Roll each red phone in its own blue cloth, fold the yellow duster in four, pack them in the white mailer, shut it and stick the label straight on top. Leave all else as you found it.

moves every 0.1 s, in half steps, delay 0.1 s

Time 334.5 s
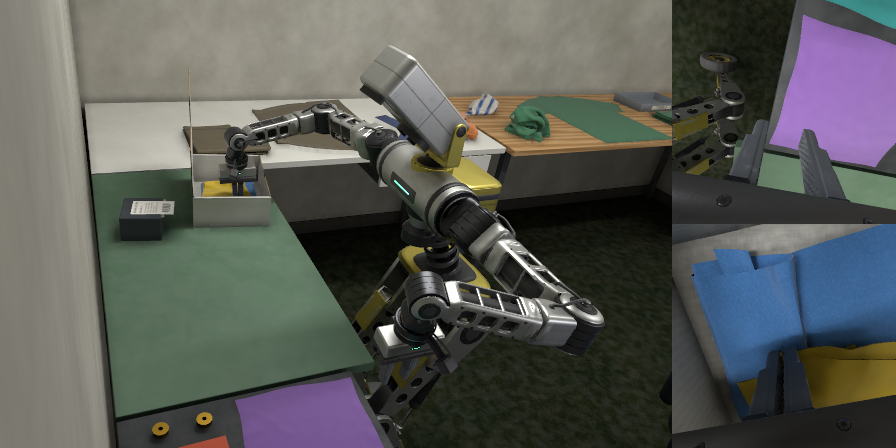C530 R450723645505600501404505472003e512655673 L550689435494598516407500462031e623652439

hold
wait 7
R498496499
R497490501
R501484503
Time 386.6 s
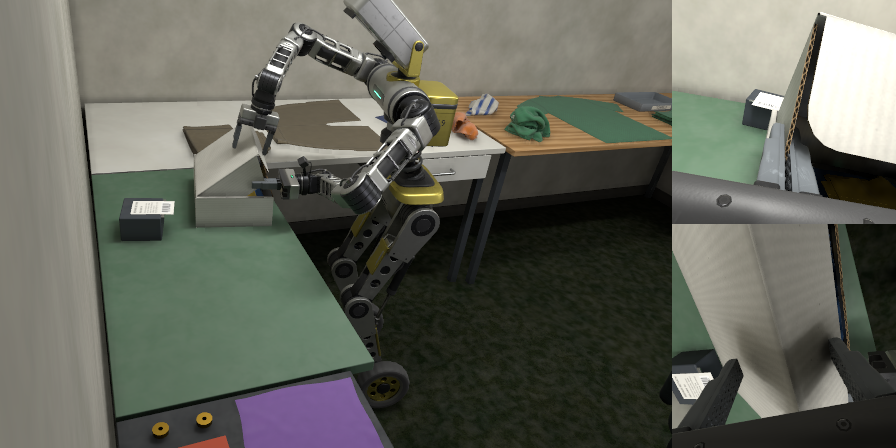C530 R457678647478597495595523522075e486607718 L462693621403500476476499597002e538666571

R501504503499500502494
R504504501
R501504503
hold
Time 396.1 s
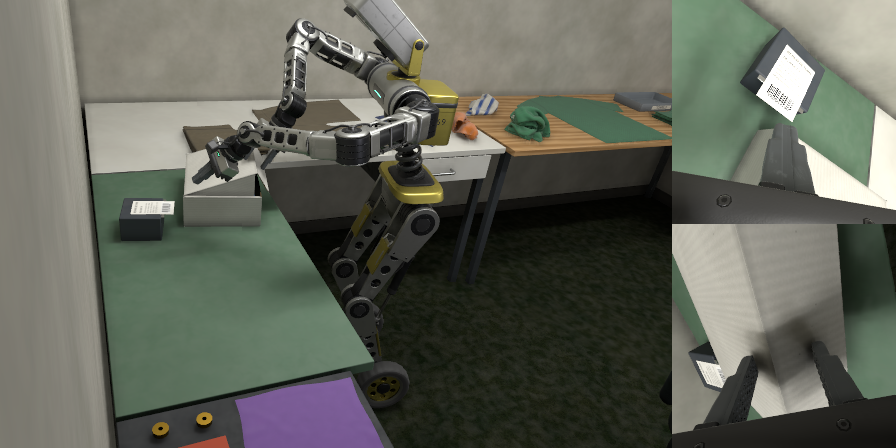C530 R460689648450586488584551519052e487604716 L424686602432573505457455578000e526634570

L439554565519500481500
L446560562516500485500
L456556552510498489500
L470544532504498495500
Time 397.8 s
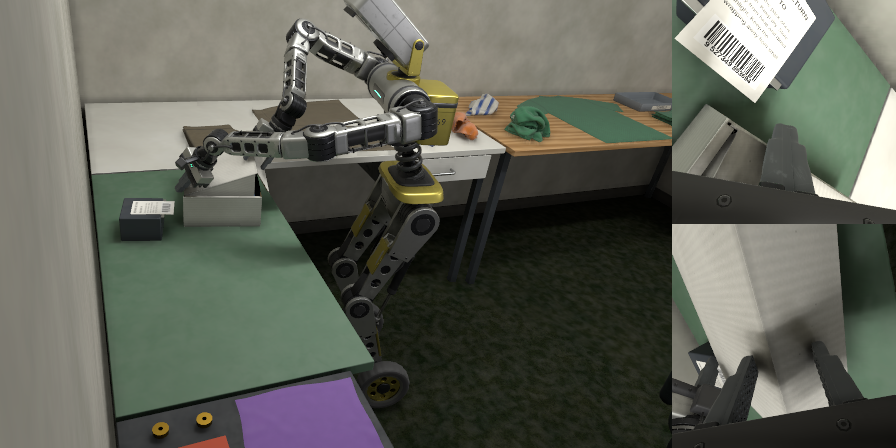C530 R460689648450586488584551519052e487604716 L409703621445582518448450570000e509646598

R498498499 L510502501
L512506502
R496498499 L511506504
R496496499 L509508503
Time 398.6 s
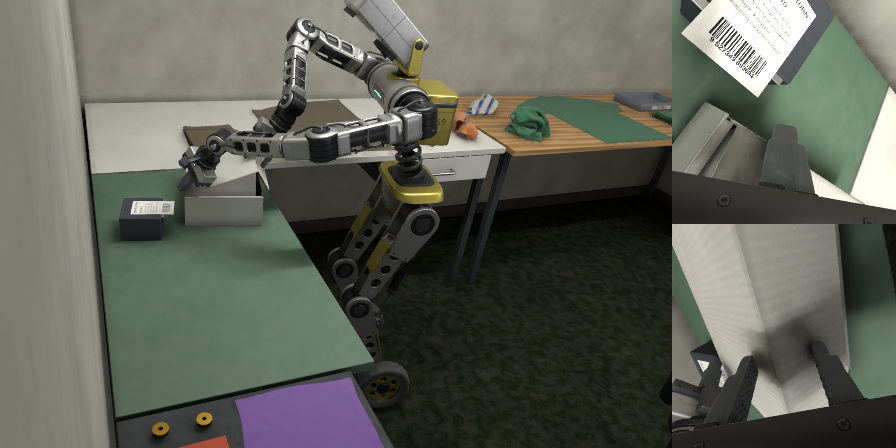C530 R460687649450586489584551519053e487603717 L411703621444581518449450570000e510645595

hold
hold
R492500497
R491500497
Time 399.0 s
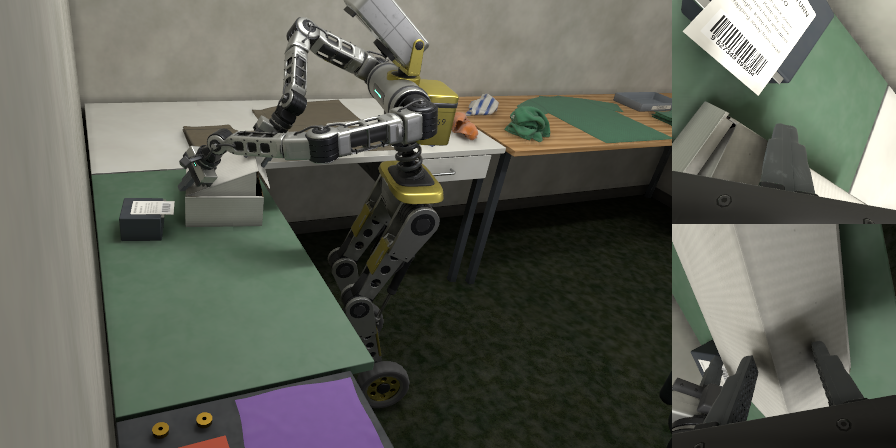C530 R460687649450586489584551519053e487603717 L411702621444581518449450570000e510645594

R489500496
R487502495
R487502495
R487502495
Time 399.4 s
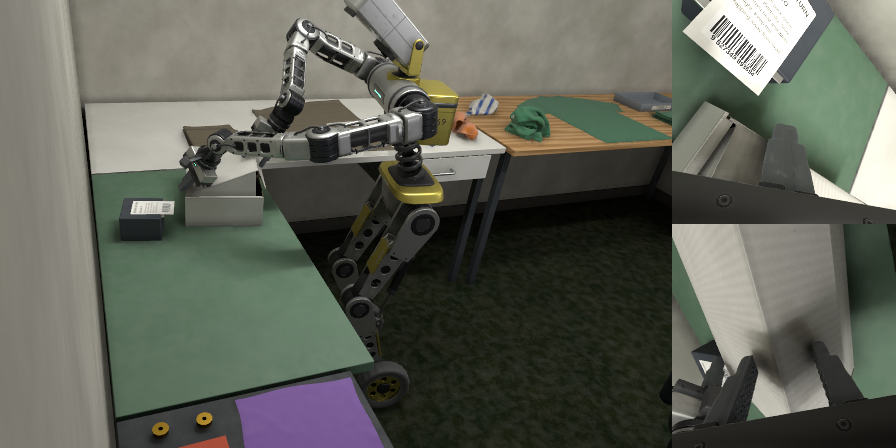C530 R458687648451586489584551519053e487603717 L411702621444581518449450570000e510645594

R487502495
R487502495
R487502495
R487502495
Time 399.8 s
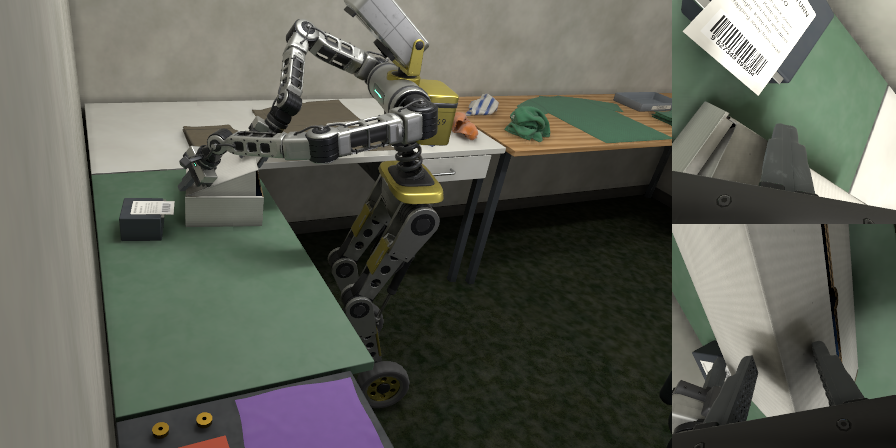C530 R457687648451586489584550519053e487604717 L411702621444581518449450570000e510645594

hold
hold
hold
R494506498
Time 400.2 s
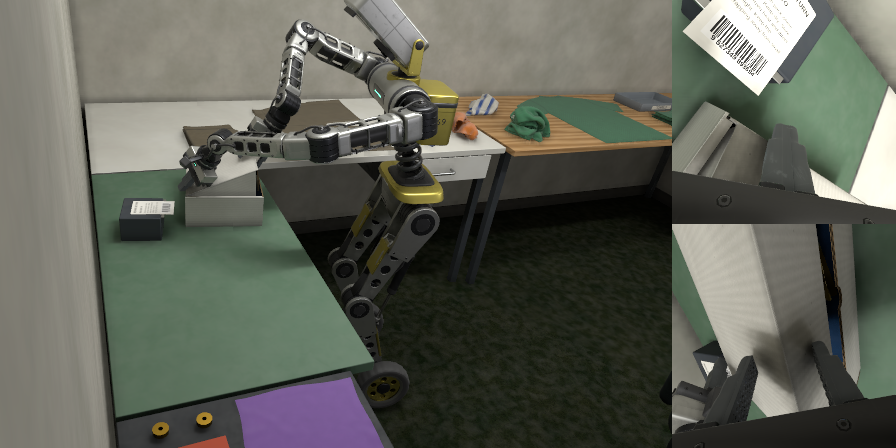C530 R456687648451586489584550519053e487605717 L411702621444581518449450570000e510645594

R496512499500500500500
R496516499
R496516499500500500500
R496514499
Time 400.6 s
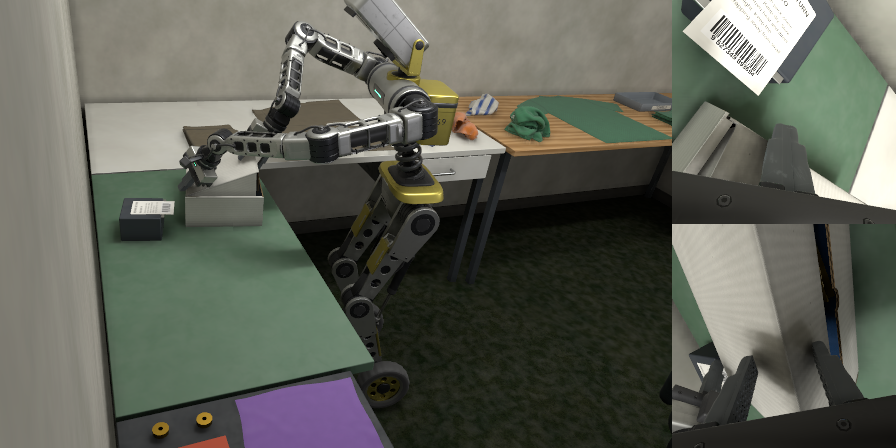C530 R456689648452587489585550520053e486606716 L411702621444581518449450570000e510645594

R496514499500500500500
R496510499
hold
hold
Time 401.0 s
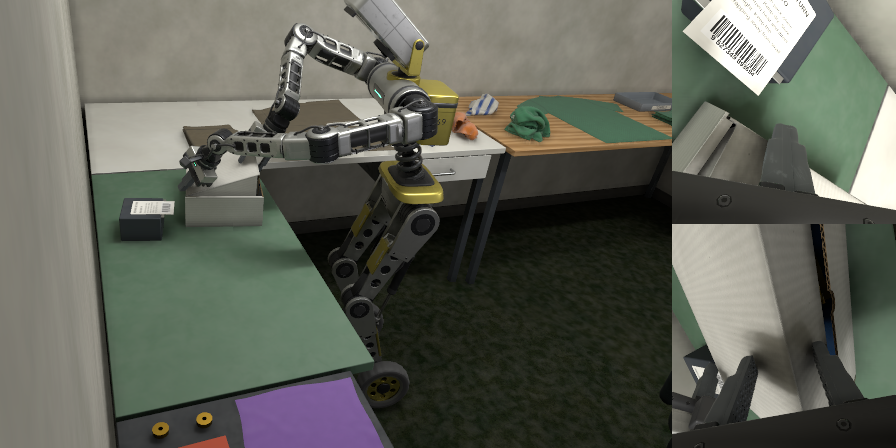C530 R456691648452587489585549520053e486607716 L411702621444581518449450570000e510645594

R498506499499500497505
R503510499499500496514
R506510500501500492500
R512510502502500488509 L504510499
R511508504503500486500 L503502499501500498500
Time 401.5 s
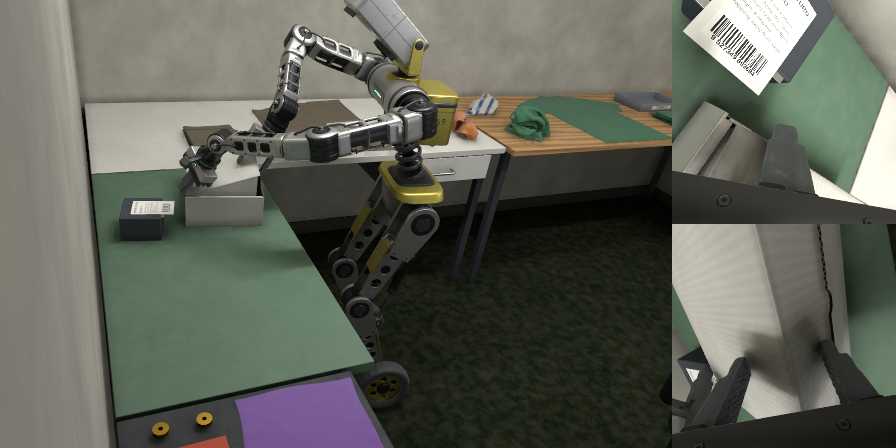C530 R457693648456589490587545520067e485608716 L411702621444581518449450570000e510645594

R512508502505500487509 L501492496503498499510
R515508501505500487500 L503480484506492502507e509484476
R515508501502500488500e501506498 L508470473508488507500
R512510502502500488500e501504498 L510466465513482511500
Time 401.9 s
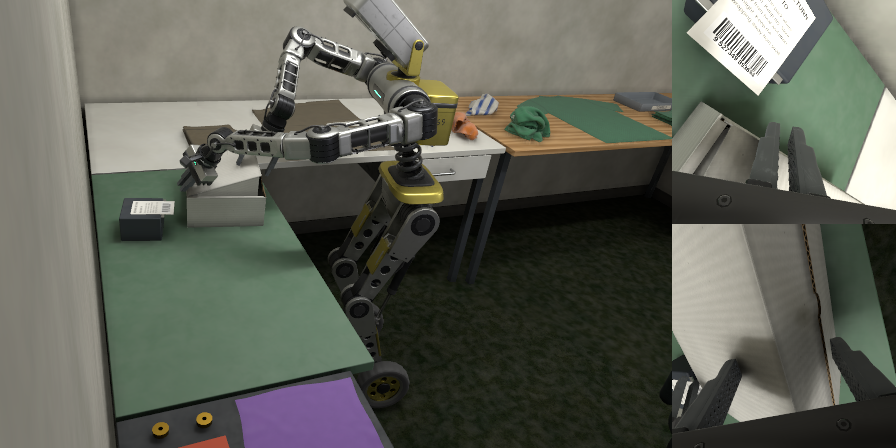C530 R460694648465593492591536521085e485610717 L411700620444581518447448567010e511644592

R508508501502500488500 L513468462517478512505
R506512502503500491500 L514476460518478515500
R504512501503500492500 L515484463520476516513
R504514501 L514494467520476516500
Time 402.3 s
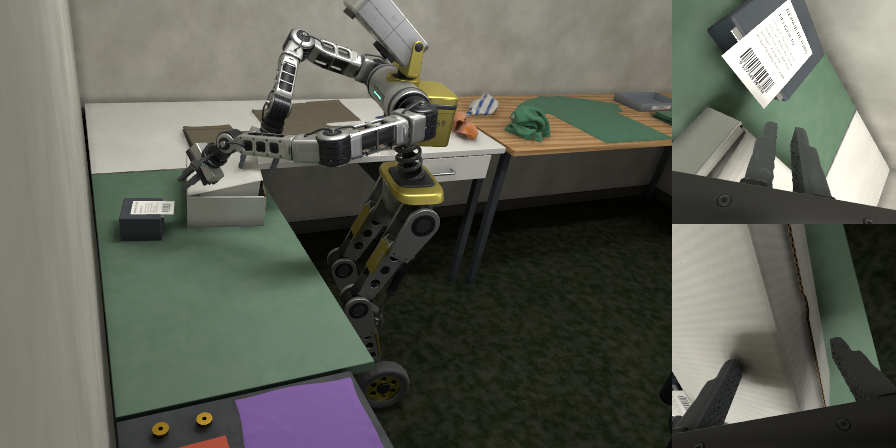C530 R461696649472596494593529521085e485612717 L414694612433573518444436552015e518641580

R504514501499500496500 L508500473520476516505
R502516501 L504506476520476516500
R502516501 L503510480518478515500
L503508486512486508500
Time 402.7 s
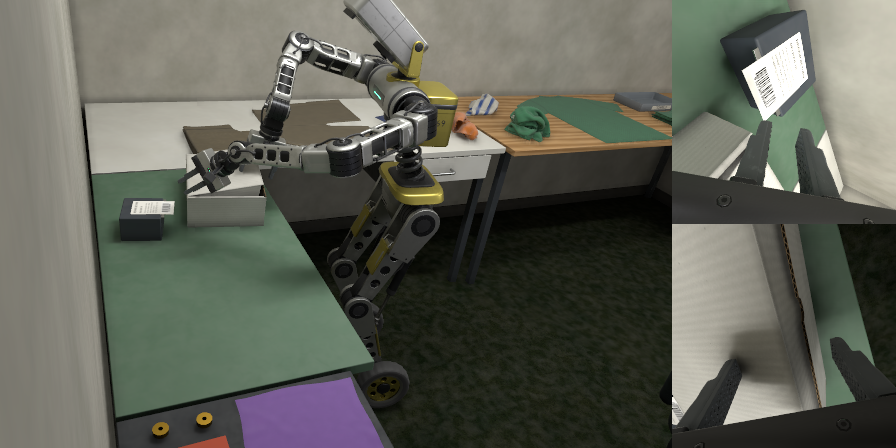C530 R462698649474596494594526521085e484614717 L416693605423562515445423531025e525644573

hold
L498500499500498500500
L499500502
hold
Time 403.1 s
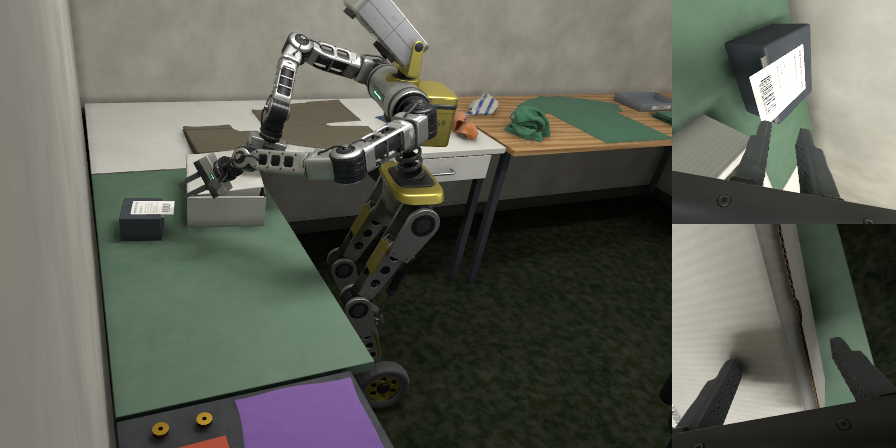C530 R462699649474596494594526521085e484614716 L417694604419558513446419524025e527647571

L501502498502498501505
R500508500 L501508492508490507500
R500514500 L502512484515480512504
R500516500 L502518482518476515500
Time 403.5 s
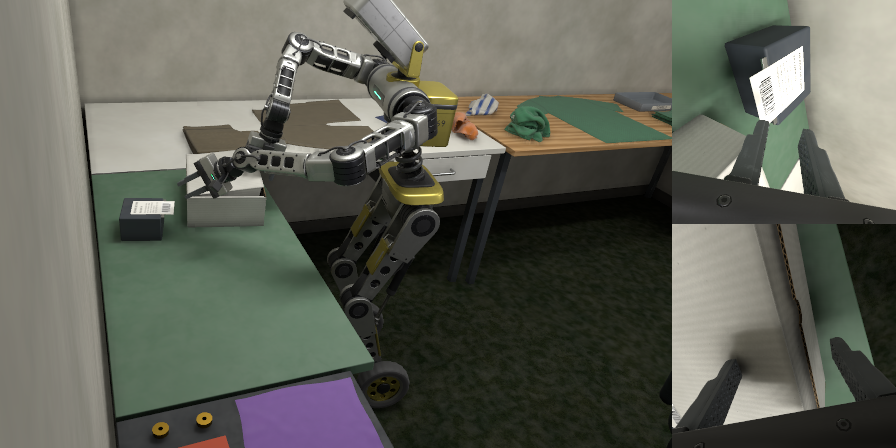C530 R462700649474596494594526521085e484615716 L417695603418556511447418520030e527649571

R500514500 L501524485518476515500
R500514500 L500530494516478514500
R500512500 L498532499514482514500
R500512500 L499530504511488510500
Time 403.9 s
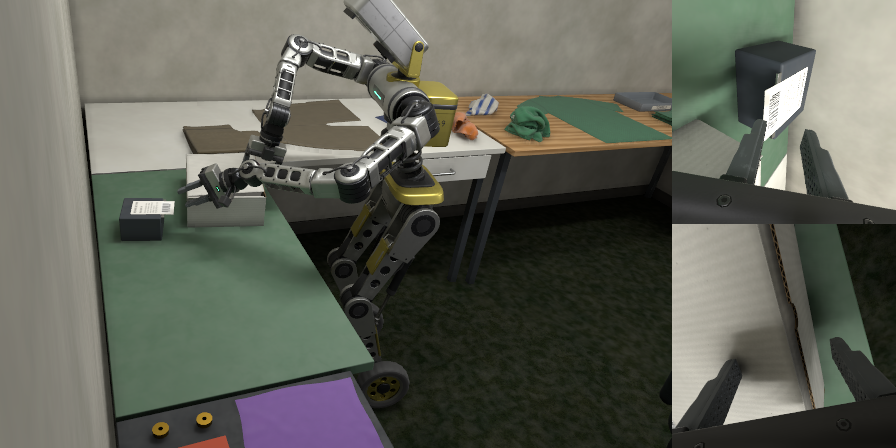C530 R462703649474596494594526521085e484616716 L417699600411546503454411500034e532662573

R500510500 L499524504506492506503
L499514504
L499506502500498500500
hold
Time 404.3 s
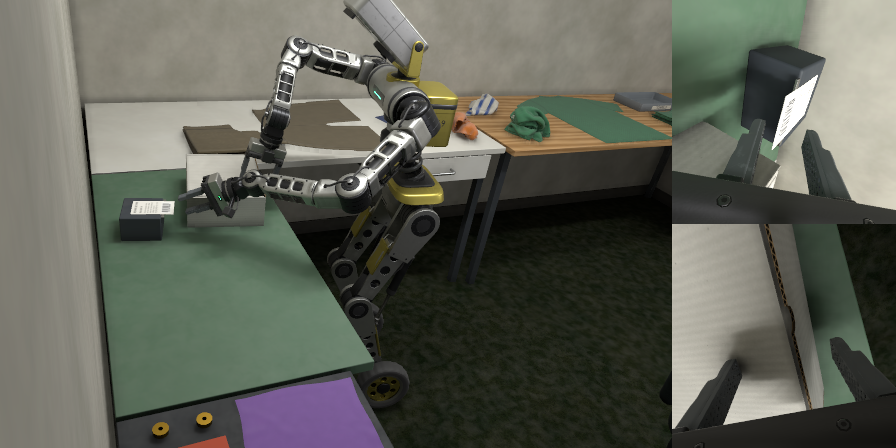C530 R463704649474596494594526521085e483617716 L417705601409541499459409492037e533669576

hold
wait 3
R498504499
R498506499
R498508499
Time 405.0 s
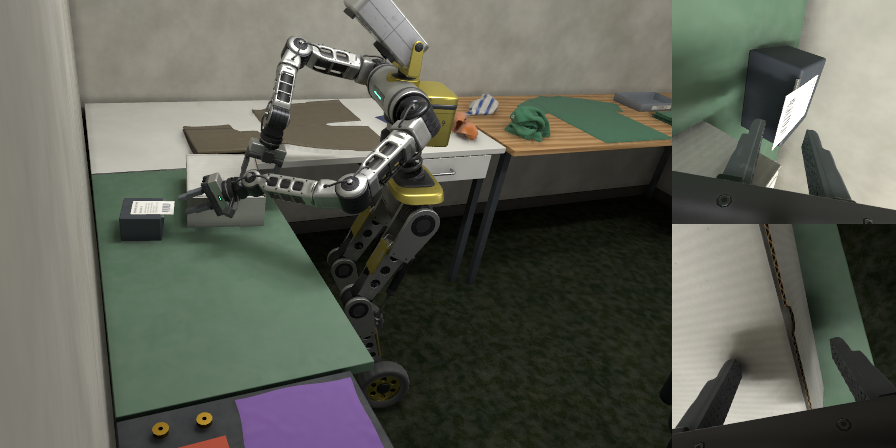C530 R463705649475597494594526521085e483617715 L417705601409542499459409492037e533670577

hold
R500504500
hold
hold
R500494500
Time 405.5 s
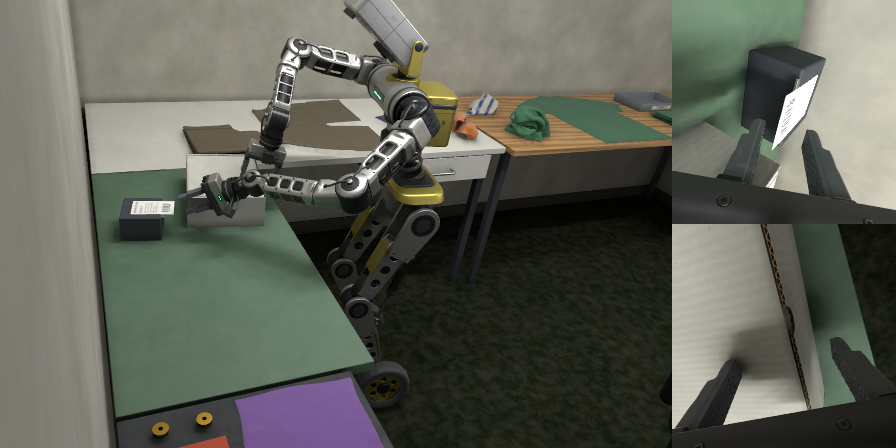C530 R462705649474596494594526521085e483618715 L417705601409542499459409492037e533670577

R500486500
R500478500
R500476500
R500476500e504480501
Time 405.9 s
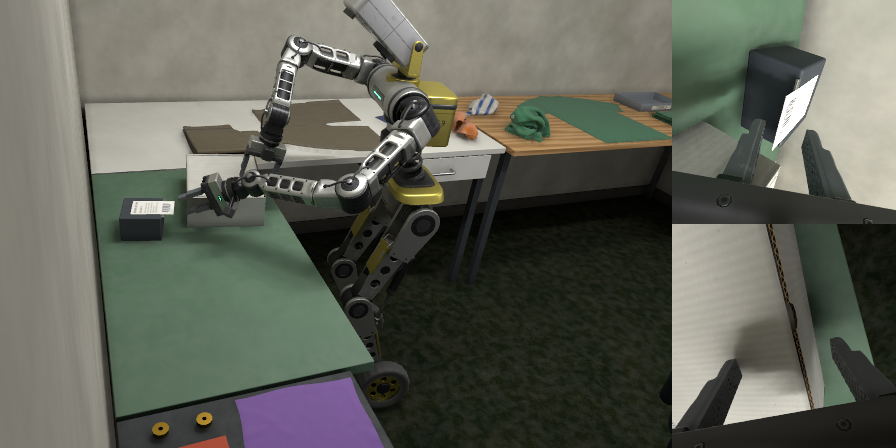C530 R462702649475597494594526521085e483617716 L417705601409542499459409492037e533670577

R500478500
R500486500
hold
hold
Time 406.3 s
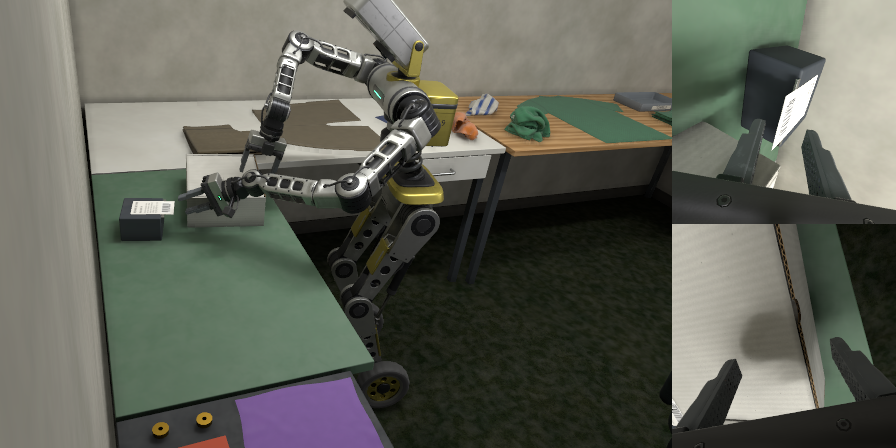C530 R462698649475597494594526521085e484613717 L417705601409542499459409492037e533669577

R499488510501500496495 L493500502502502501500e498506506
R497476527503500491485 L487500502502504501500e494506511
R493468549503500486500 L484502503502504501500
R487468567504500482489 L486500504502504501500
